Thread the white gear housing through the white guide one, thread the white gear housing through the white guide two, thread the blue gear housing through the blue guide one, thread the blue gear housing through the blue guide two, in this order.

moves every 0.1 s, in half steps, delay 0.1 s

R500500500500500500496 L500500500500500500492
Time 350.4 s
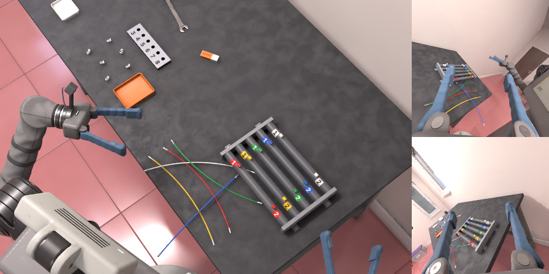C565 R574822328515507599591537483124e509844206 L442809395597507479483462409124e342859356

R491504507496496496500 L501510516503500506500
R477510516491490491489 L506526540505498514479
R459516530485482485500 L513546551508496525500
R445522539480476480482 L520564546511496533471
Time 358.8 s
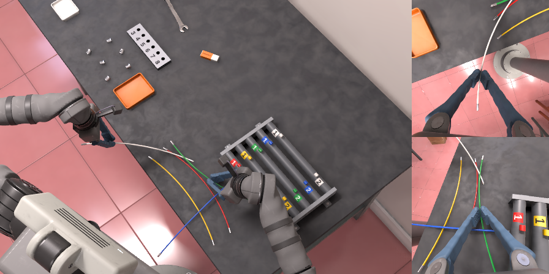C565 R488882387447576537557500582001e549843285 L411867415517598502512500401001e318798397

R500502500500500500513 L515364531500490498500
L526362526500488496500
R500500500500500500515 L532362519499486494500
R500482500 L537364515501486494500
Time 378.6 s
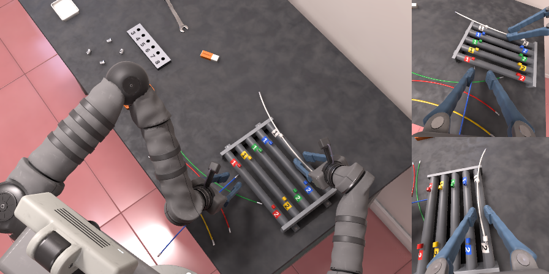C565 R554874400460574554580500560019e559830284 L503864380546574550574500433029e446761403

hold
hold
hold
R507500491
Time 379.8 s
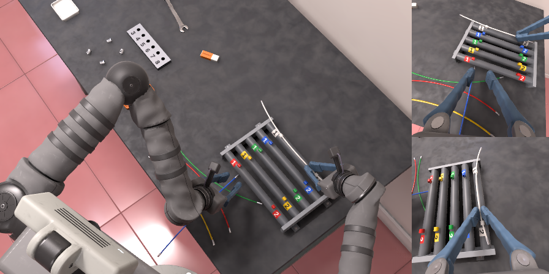C565 R560874393460574554580500560002e561829278 L503864380546574550574500433029e446761403

hold
R500500500
hold
hold
hold
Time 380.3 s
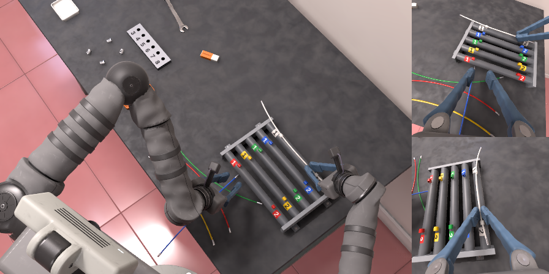C565 R560874393460574554580500560002e561829278 L503864380546574550574500433029e446761403

R500498500500500500512
hold
hold
hold
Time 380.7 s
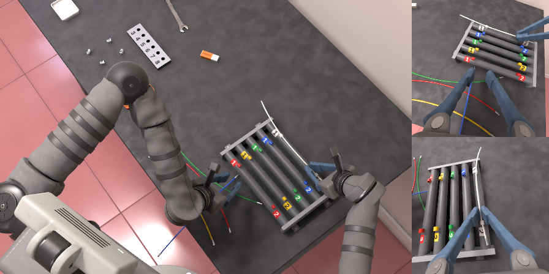C565 R560874393460574554580500560002e561828278 L503864380546574550574500433029e446761403

hold
hold
R500500500500500500505
R500480498
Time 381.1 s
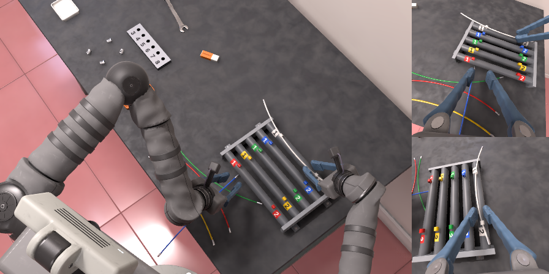C565 R560873393460574554580500560014e561828278 L503864380546574550574500433029e446761403

R500456498500500500505
R502438498
R500436500
R500452500
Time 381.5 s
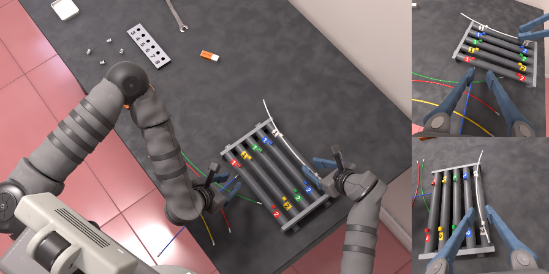C565 R560868393460574554580500560024e563826277 L503864380546574550574500433029e446761403

hold
hold
hold
hold
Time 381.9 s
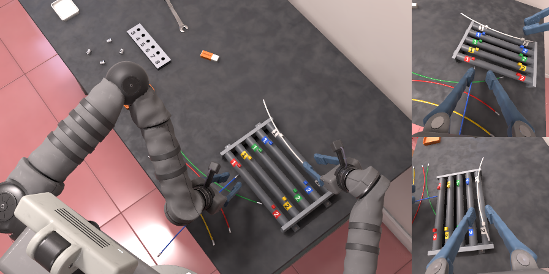C565 R560862393460574554580500560024e564824278 L503864380546574550574500433029e446761403

L492514499495502507497
L482530500489504511494
L472546503483508516500
L468552503482508518492
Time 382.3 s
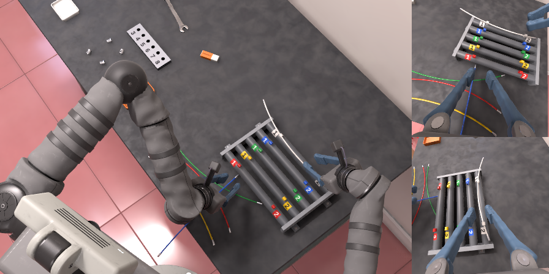C565 R560862393460574554580500560024e564824278 L501867380543577547573500432029e444762404

L472546503483508516500
L480536500485506513500
L486524499
L492514499494502505500
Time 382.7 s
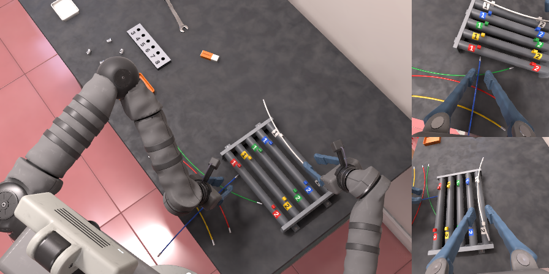C565 R560862393460574554580500560024e564824277 L497874380538584538570500429021e439767410

L494508499496502504500
L496506500
Le498496500
hold
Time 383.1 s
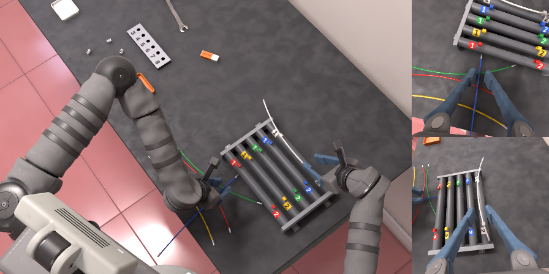C565 R560862393460574554580500560024e564824278 L496876380537586536570500428021e437768411

hold
hold
L502510504500500500497
L503520506500500500492
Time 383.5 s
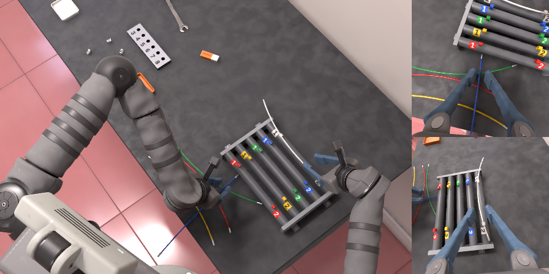C565 R560862393460574554580500560024e564824278 L496876380537586536570500428021e437768411

L503526506
L502524504
L502516502
L500510500
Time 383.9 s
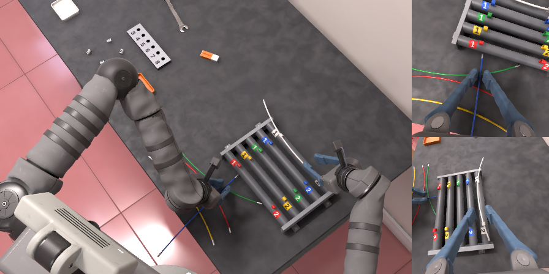C565 R560862393460574554580500560024e564824278 L497880381537586536570500428013e437770411

hold
L500502500500500500487
L500500500
hold
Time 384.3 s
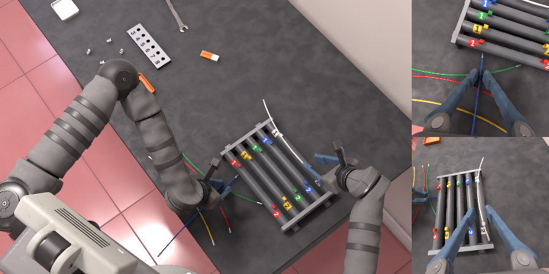C565 R560862393460574554580500560024e564824278 L497881381537586536570500428013e438771411

hold
hold
hold
hold
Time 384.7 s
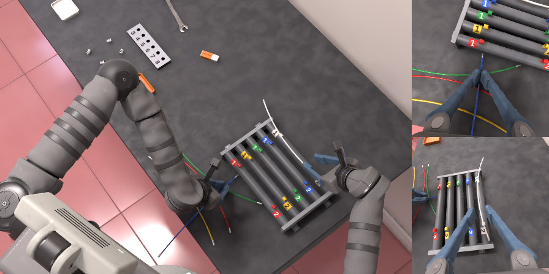C565 R560862393460574554580500560024e564824278 L497881381537586536570500428002e438771411

hold
L489488491
L480474484
L482442484e492450499
L491414491e482426498
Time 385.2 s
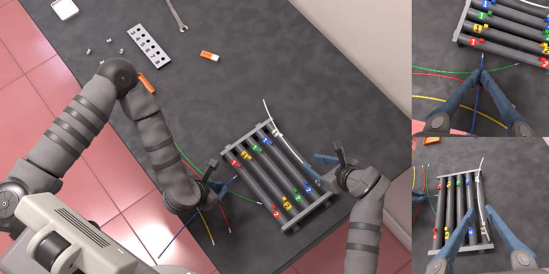C565 R560862393460574554580500560024e564824278 L495878379537586536569500428002e437770411

L500386502e468406501
L503372510e454400502
L508366517e440400503
L510364525e434404502
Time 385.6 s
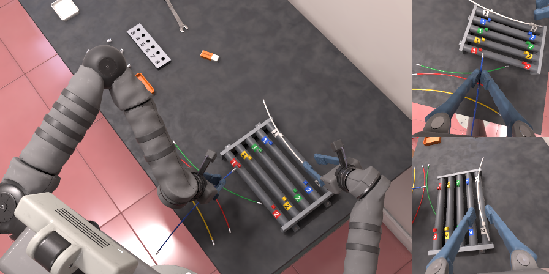C565 R560862393460574554580500560024e564824278 L495860380537586536570500428002e433757411

L513364529e430408498
L513364533e427414497
L513364533e427422493
L511368533e431430490
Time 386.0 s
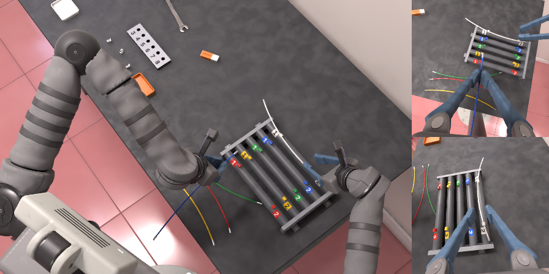C565 R560862393460574554580500560024e564824278 L496838384537586536570500428002e422742411

L510386527e441444489
L508412521e457458490
L505446512
L503472508
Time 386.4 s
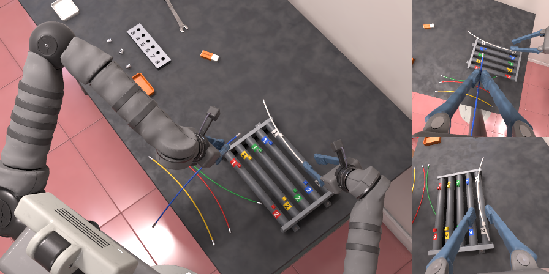C565 R560862393460574554580500560024e564824278 L498820389537586536569500428002e412732410

hold
hold
hold
hold
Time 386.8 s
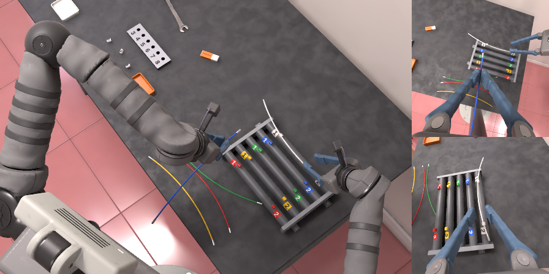C565 R560862393460574554580500560024e564824278 L498818389537586536570500428002e410730409

hold
L503496512500510498500
L506490524500522498500
L508484539500534498500
L508478549500542498500
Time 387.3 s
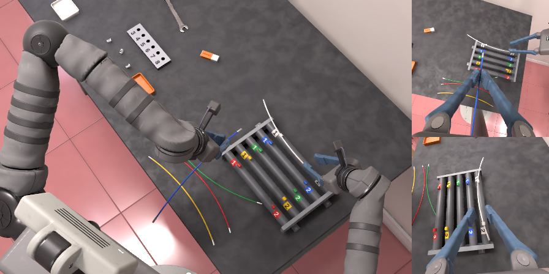C565 R560862392460574554580500560024e564824278 L499817391539586534566500425002e408731411

L509476555502548496500
L509476557502550496500
L509480557502550496500
L511482557502550496500
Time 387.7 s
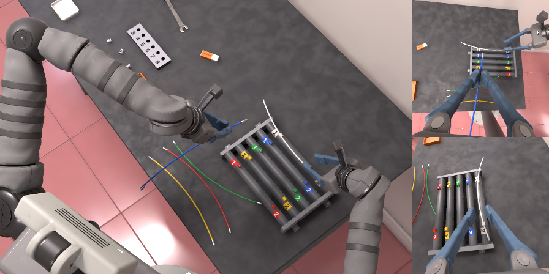C565 R560862393460574554580500560024e564824277 L500814399547585524545500411002e396736416

L511486557502550496500
L511488557500550496500
L509492557500550496500
L509496557500550496500
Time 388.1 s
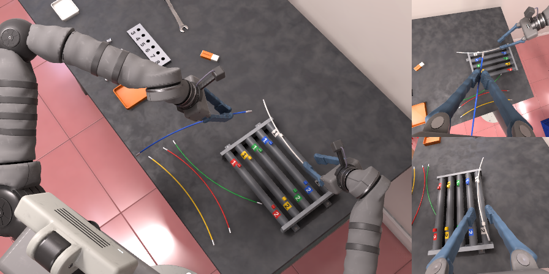C565 R560862393460574554580500560024e564824277 L502811408553584510519500402002e387742420

L509500557501550494500
L509504557501550494500
L509508557500552496500
L507512558500552496500
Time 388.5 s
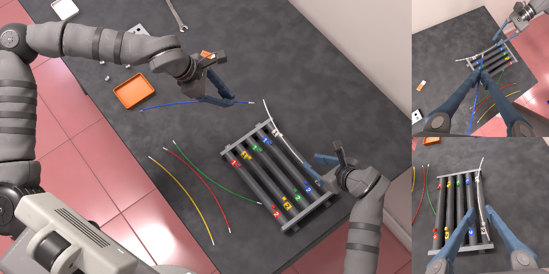C565 R560862393460574554580500560024e564824278 L503811417556583494491499400002e384751424

L507518556500552498500
L507520556502550496500
L507524554502550498500
L507528556502550498500
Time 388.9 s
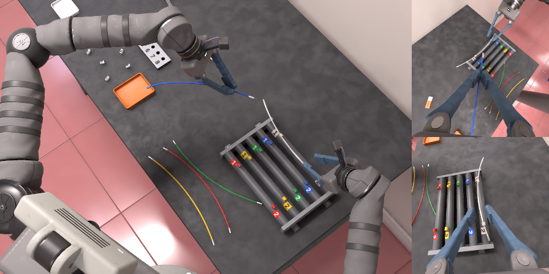C565 R560862393460574554580500560024e564824278 L504814427553582478463499407002e388759426

L507534556500550500500
L507538558500550500500
L509546555502550500500
L512558547502548500500
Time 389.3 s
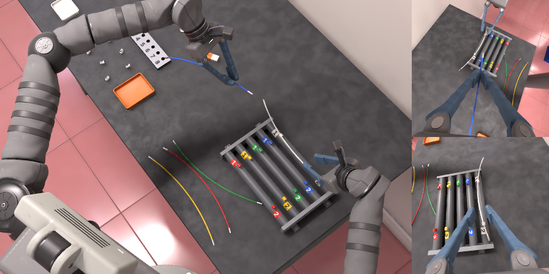C565 R560862393460574554580500560024e564824278 L505819436545582464439499421002e399764426

L519584528502540500500
R504498502500502500522 L525610510502528500500
R525496514500510502500 L527628492502516500500
R551490528502518502540 L528638479
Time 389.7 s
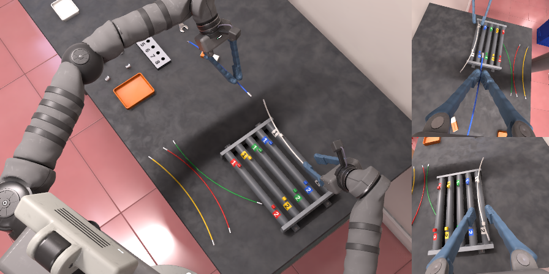C565 R560862393460574554580500560024e564824278 L508831442536582455422499438002e417773422

R582488543502528504540 L530638473
R603488553504536504540 L532638471
R612500558504538504540 L531630469
R607516555504536504540 L531618467
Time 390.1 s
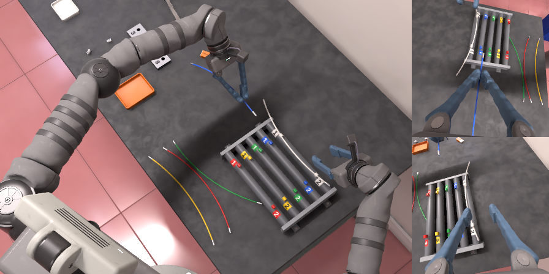C565 R571860398466573559587501549059e564822282 L513853438534582454420500440002e424785420

R586528544502528504527 L529590465
R561534531502520502500 L529564465
R540528518502514500500 L524538472
R523522512 L518518476
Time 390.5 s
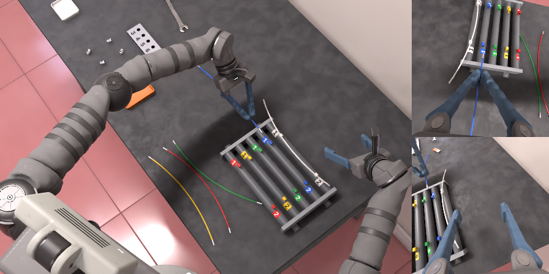C565 R586864406474571565594503534100e562822290 L517869433534582454420500440002e429795416

R513514507 L511508485
R506508503
R504504502 L504500496
L502500498
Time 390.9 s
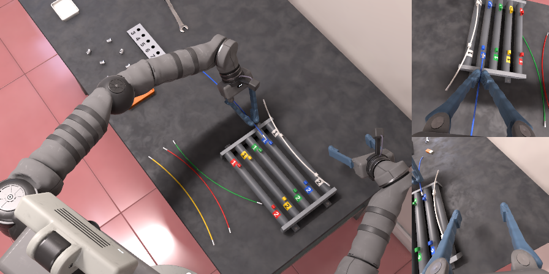C565 R589867408477571567595502531100e562822292 L520872429534582454420500440002e430796415

hold
hold
hold
L504500498
L508502495
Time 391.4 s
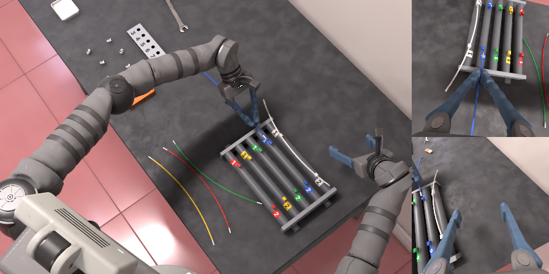C565 R589867408477571567595502531100e562822292 L520872429534582454420500440002e430796415

L509502493
L511502493
L511502491
L509500489
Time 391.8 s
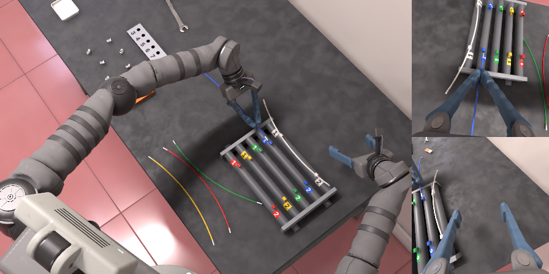C565 R589867408477571567595502531100e561822292 L522872428534582454420500440002e432797414

L509500489
L507500489
L509500489
L509502489
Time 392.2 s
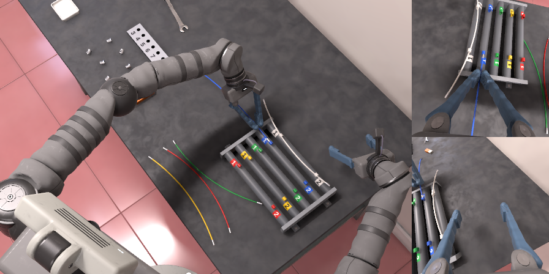C565 R589867408477571567595502531100e561822292 L523872426534582454420500440002e432797414

L509502489
L507502489
L507500489
L507500489
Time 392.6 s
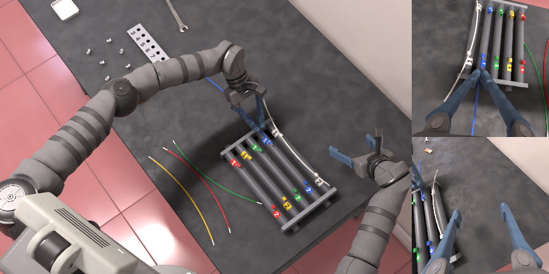C565 R589867408477571567595502531100e561822292 L524872425534582454420500440002e433797413

L509500489
L509500489
hold
hold
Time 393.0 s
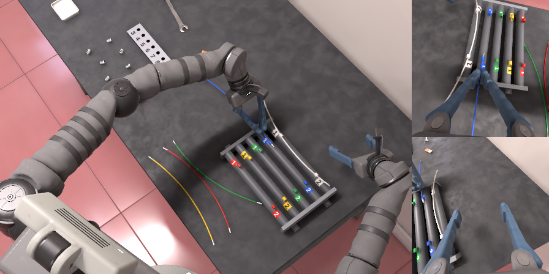C565 R589867408477571567595502531100e561822292 L526872423534582454420500440002e433797413

hold
L500500498
hold
hold
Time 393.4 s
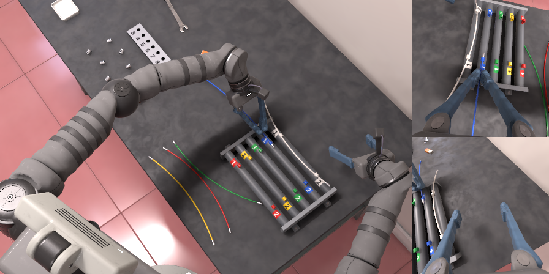C565 R589867408477571567595502531100e561822292 L526872423534582454420500440002e433797413

hold
hold
L509502487
L518504476
L525504466
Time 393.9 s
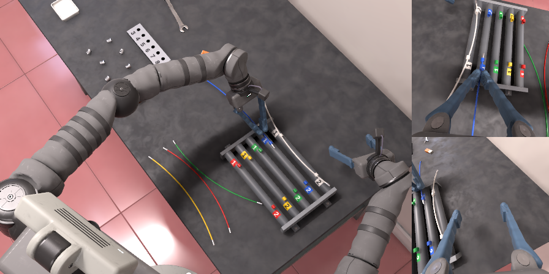C565 R589867408477571567595502531100e561822292 L526873422534582454420500440002e433797413

L527504465500500500517
L518502476
hold
L504500496
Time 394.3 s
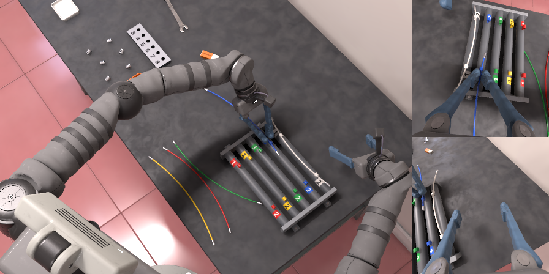C565 R589867408477571567595502531100e561822292 L530873417534582454420500440013e436797411

L504500496498500498500
L513500483493500495500
L523500468487500489500
L528500459483500487500
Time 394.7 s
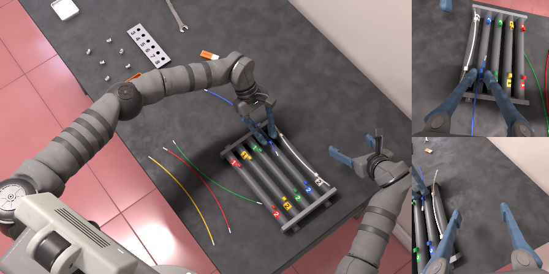C565 R589867408477571567595502531100e561822292 L531873415535581453420500440019e436798411

L528500459483500487500
L520500472
L511500485
hold
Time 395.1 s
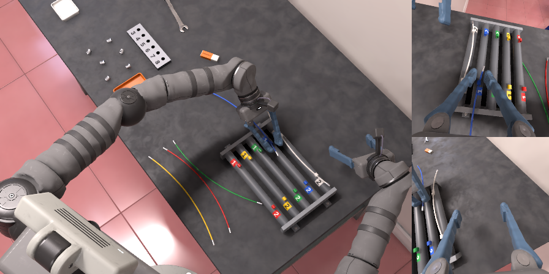C565 R589867408477571567595502531100e561822292 L535873409540574446420500440019e437802409

L502500500500500498481
hold
L500500500
hold
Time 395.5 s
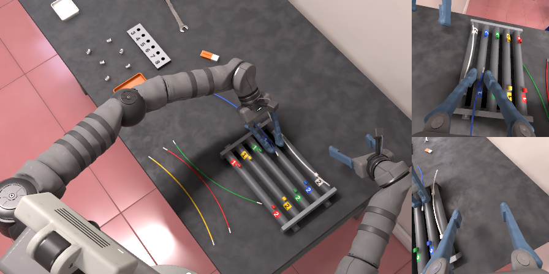C565 R589867408477571567595502531100e561822292 L536873409541574446420500440017e437802409

hold
hold
L502500498
L513498483
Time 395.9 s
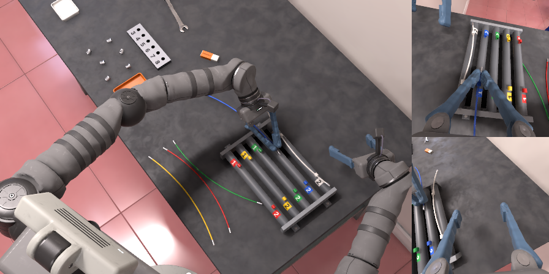C565 R589867408477571567595502531100e561822292 L536873409541574446420500440002e437802409

L527496463e519492488
L538496448
L545496440
L545500438
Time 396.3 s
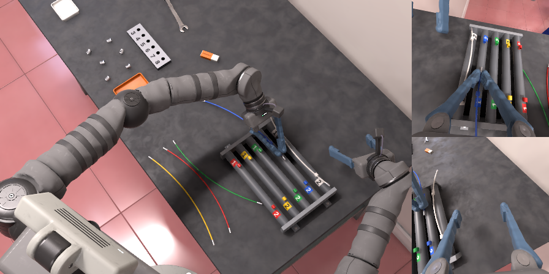C565 R589867408477571567595502531100e561822292 L540873403540574446420500440002e439802408

L546500436
L541500444
L534500455
L523500470
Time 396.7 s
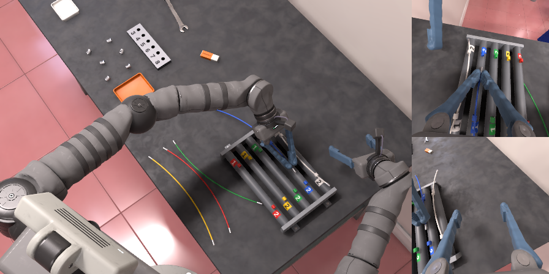C565 R589867408477571567595502531100e562822292 L547873394540574446420500440002e444802404

L516500478
hold
L505500493
hold
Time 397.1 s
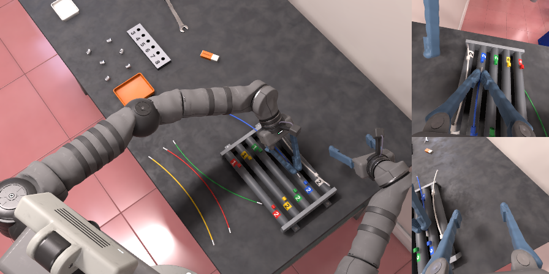C565 R589867408477571567595502531100e562822292 L550873390541574446420500440002e447802401

hold
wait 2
L502500498
L505500493
L507500491
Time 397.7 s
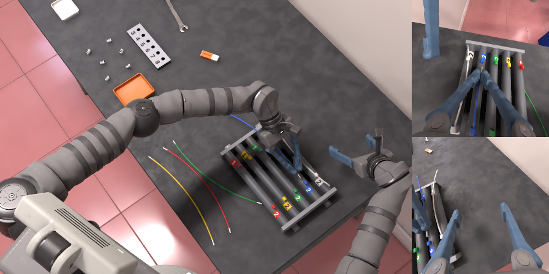C565 R589867408477571567595502531100e561822292 L550873390541574446420500440002e447802401

L509500491
L509500491
L509500491
L509500489
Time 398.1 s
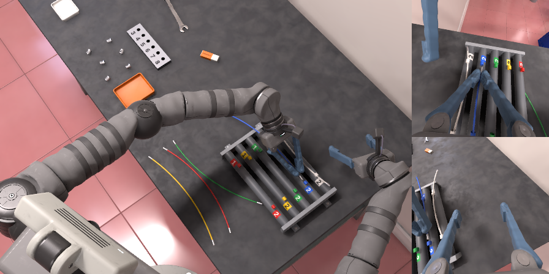C565 R589867408477571567595502531100e561822292 L551873389541574446420500440002e448802400

L509500489
L509500489
L509500489
L507500489
